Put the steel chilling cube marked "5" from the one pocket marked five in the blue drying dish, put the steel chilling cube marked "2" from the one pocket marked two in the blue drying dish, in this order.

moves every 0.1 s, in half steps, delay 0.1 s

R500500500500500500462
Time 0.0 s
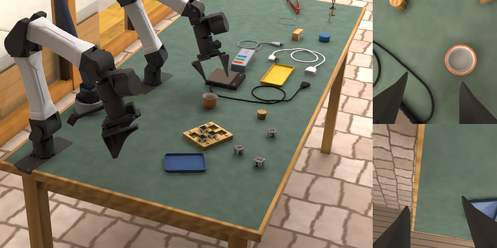C530 R458733618540589480501522598075 L535737749534587465407526474075

R512500507
R531502518499498498500
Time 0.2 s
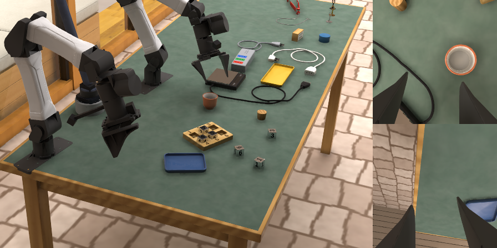C530 R458734618540589480501522598050 L535737749534587465407526474075

R556502537504492494500
R577504558506484486500
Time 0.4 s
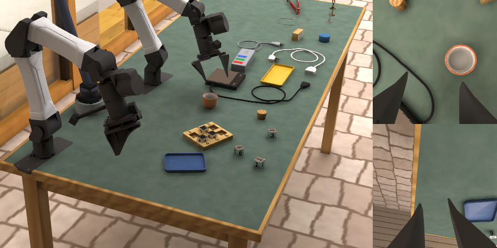C530 R460734620540590481500521598037 L535737749534587465407526474075

R594502578512474479500
R608502596518464473500
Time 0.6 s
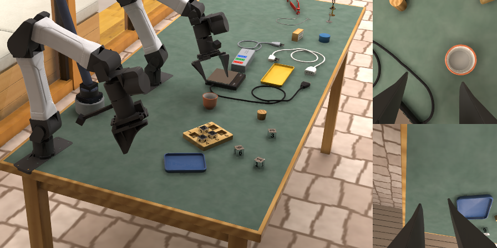C530 R466735625544588484496519598037 L535737749534587465407526474075

R616502605522456472500
R619504606523452471500
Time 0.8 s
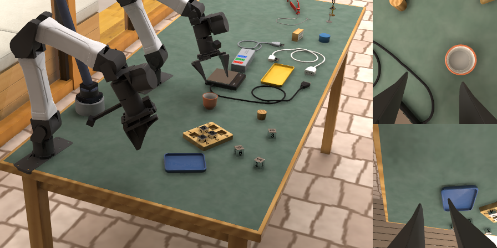C530 R475735633552585494487515598037 L535737749534587465407526474075

R619502606523450471500
R617500607524450472500
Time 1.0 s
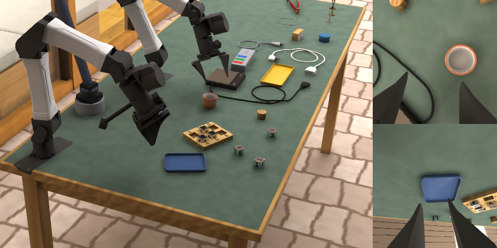C530 R485736642559580507475510596037 L535737749534587465407526474075

R616500610523448475500
R613504607523448475500
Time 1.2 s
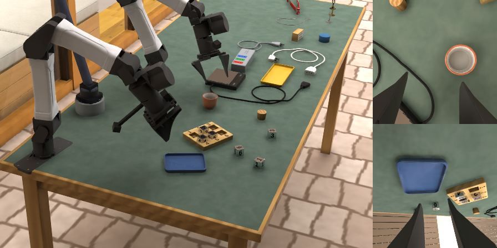C530 R494737651563575521462506592037 L535737749534587465407526474075

R603508601521452479500
R593510590517462485500
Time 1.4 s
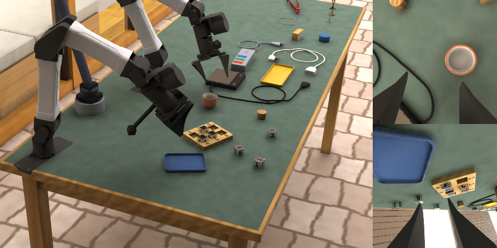C530 R504737659564568535449503586037 L535737749534587465407526474075

R582514576513474491500
R569520560
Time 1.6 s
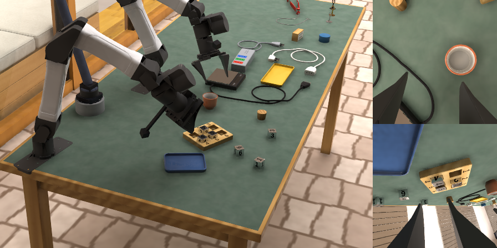C530 R511738666563564545441501581037 L535737749534587465407526474075

R555526544504494498500
R542526535
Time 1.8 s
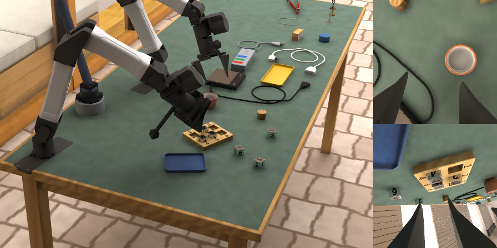C530 R517740671562562548438500579037 L535737749534587465407526474075

R528518524
R518510514
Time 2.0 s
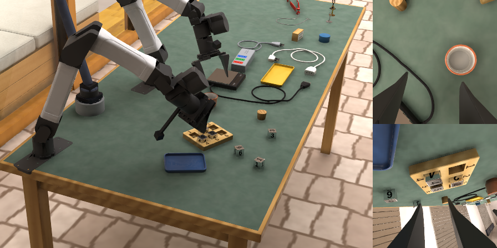C530 R519742673561562549438500578037 L535737749534587465407526474075

hold
hold
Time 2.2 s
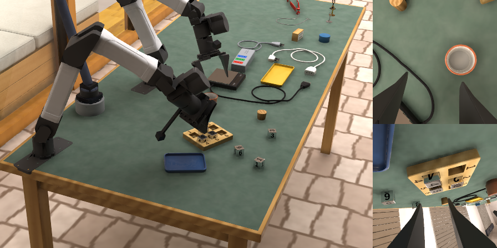C530 R520743674561562549437500578037 L535737749534587465407526474075

R510504506
R511518513
R513532522498500496500
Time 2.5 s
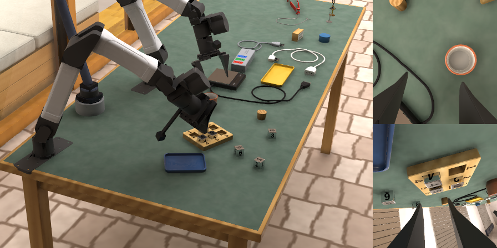C530 R520743674561562549437500578037 L535737749534587465407526474075

R521542530498500492500
R527548536497500490500
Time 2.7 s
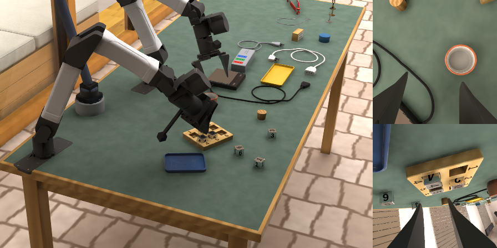C530 R521744676562561549437501578037 L535737749534587465407526474075

R538542537499500489500
R544532536499502489500
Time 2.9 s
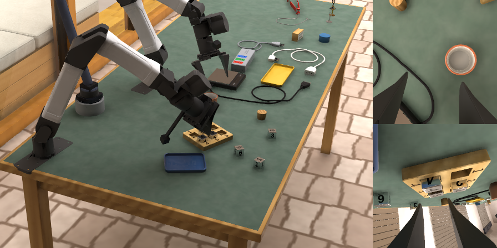C530 R524746678564559549437504578037 L535737749534587465407526474075

R539526530
R532520524
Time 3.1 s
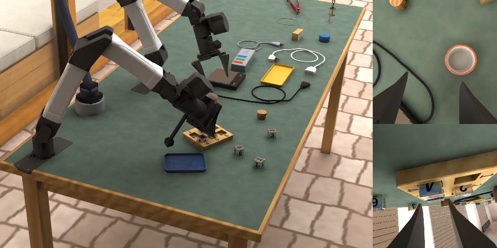C530 R527749681566557549438506578037 L535737749534587465407526474075

R524510517501500497500
hold
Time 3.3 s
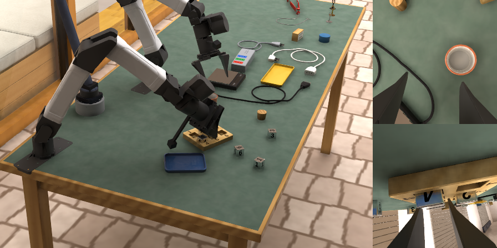C530 R529752683566557548438506578037 L535737749534587465407526474075

hold
hold
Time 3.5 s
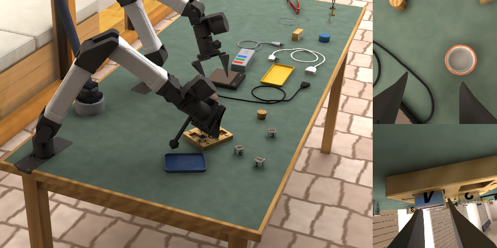C530 R530751684567556549438506578037 L535737749534587465407526474075

R507504505499500498463
hold
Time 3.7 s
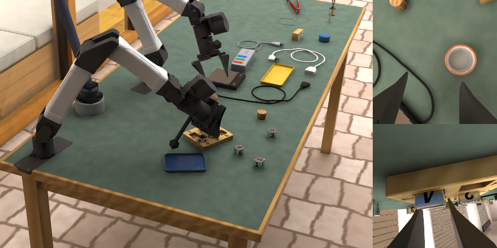C530 R530751684567556549438507578037 L535737749534587465407526474075

hold
hold
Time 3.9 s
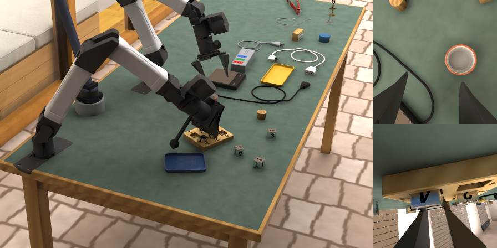C530 R531751684567556549438507578024 L535737749534587465407526474075

R506500504
R505470502501500497500
R503436501500500496500
R501406502502500495500
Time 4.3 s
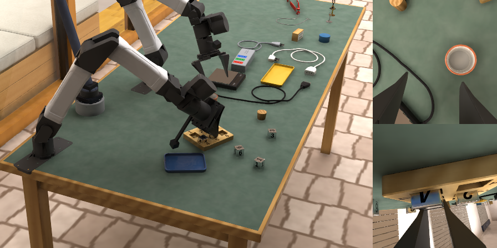C530 R531751684567556549438507578024 L535737749534587465407526474075

R497386495503502492500
R486398462507506488500
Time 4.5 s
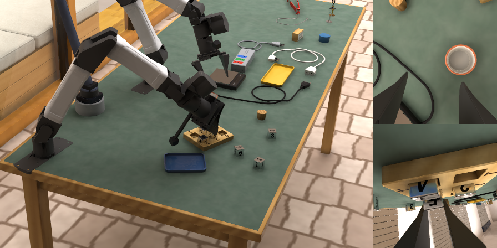C530 R530747683566557549438506578024 L535737749534587465407526474075

R467426425508508485500
R452462388505512488500
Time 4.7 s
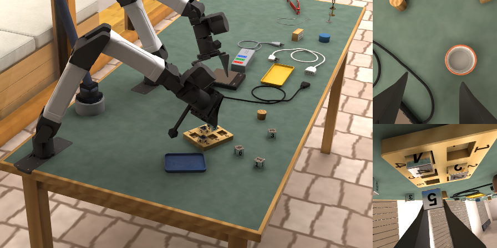C530 R529739682568555548439506579024 L535737749534587465407526474075

R444492372502514495500
R442508377496514502500
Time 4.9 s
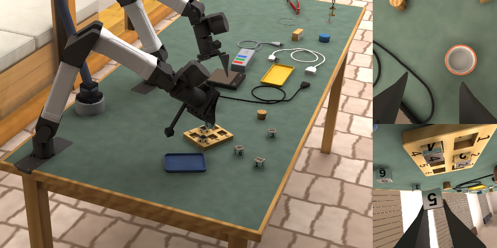C530 R526735673572551547442507581024 L535737750535587465407526474075

R444514385495514507500
R451526406495510512500
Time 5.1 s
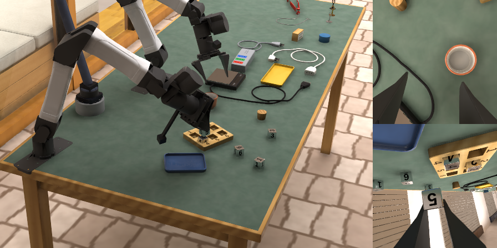C530 R521736662574552543446507584024 L535737749534587465407526474075

R460540428497506513500
R473542455
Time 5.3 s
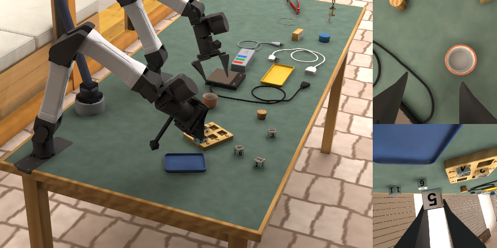C530 R517739653573556539449507586024 L535737749534587465407526474075

R489538477499500503500
R496532491
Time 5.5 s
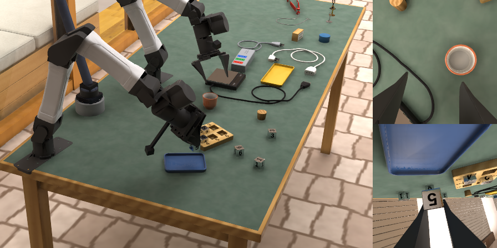C530 R514742648572558538450506586024 L535737749534587465407526474075

hold
R497518499
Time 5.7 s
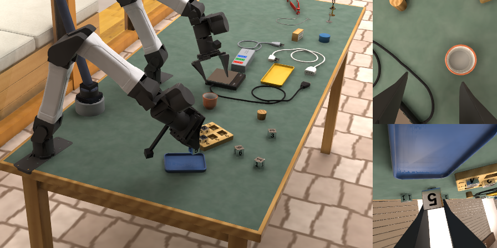C530 R514743647573558537450507586024 L535737749534587465407526474075

hold
R499514498
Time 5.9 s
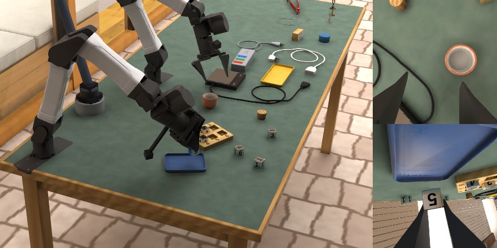C530 R514744647572558537450507586024 L535737749535587465407526474075

R497524495500500500500
R496538491498502501500
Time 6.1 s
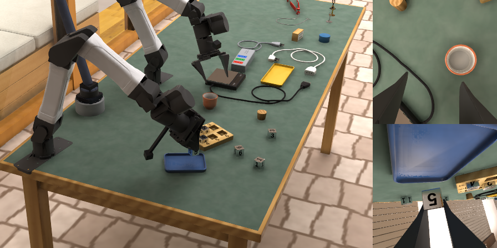C530 R514745647572558537450507586024 L535737749534587465407526474075

R496548491496502500500
R496550493
